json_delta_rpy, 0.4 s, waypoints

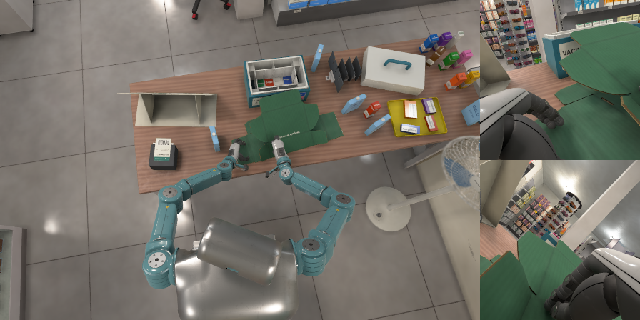R 598 -225 830, 60 4 -80, 80 7 60, 0, tips 12 46 122, 21 46 124, 4 52 125. L 570 -79 796, 15 -53 -84, -99 -11 -10, 63, tips 25 -14 124, 21 -89 126, 6 -95 124. Base. Camera 73 -11 2278, 29 -3 -96, -8 -100 0

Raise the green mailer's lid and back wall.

{"right": {"position": {"x": 0.5, "y": -0.9, "z": -12.4}, "rotation": {"roll": 0.3, "pitch": 1.0, "yaw": 0.1}, "thumb": {"thumb_x": 3.3, "thumb_y": -0.6, "thumb_z": 0.1}, "index": {"index_x": 0.3, "index_y": -0.9, "index_z": -0.5}, "middle": {"middle_x": 0.2, "middle_y": -5.4, "middle_z": -0.7}}, "left": {"position": {"x": -4.6, "y": 0.6, "z": -18.8}, "rotation": {"roll": 0.7, "pitch": 1.8, "yaw": -0.4}, "grip": 0.71, "thumb": {"thumb_x": -10.1, "thumb_y": 8.2, "thumb_z": 0.2}, "index": {"index_x": 0.0, "index_y": -0.2, "index_z": 0.0}, "middle": {"middle_x": -2.3, "middle_y": 5.8, "middle_z": 1.5}}}
